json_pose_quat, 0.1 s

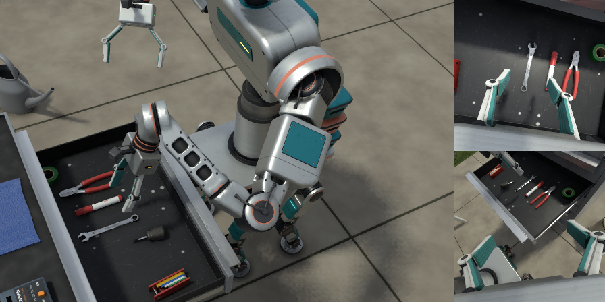R 448 -86 255, 36 58 -73, 84 -54 -1, 144. L 621 251 134, 40 0 -92, 0 -100 0, 81. Camera 897 1176 1398, -36 -56 -75, -88 46 7
{"right": {"position": [0.448, -0.086, 0.255], "rotation": [0.179, -0.816, -0.446, -0.320], "gripper": 0.144}, "left": {"position": [0.621, 0.251, 0.134], "rotation": [0.000, -0.979, 0.000, -0.204], "gripper": 0.081}}

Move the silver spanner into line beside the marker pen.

{"left": {"position": [0.601, 0.252, 0.183], "rotation": [0.000, -0.982, 0.000, -0.190], "gripper": 0.098}}
